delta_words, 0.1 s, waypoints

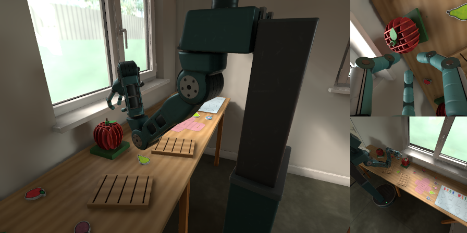R -261 307 866, -34 91 26, 11 31 -94, 36, tips 0 -26 152, 23 13 152, -23 13 152. Base. Camera 1353, 0 38 92, 100 -1 0

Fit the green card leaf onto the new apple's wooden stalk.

done
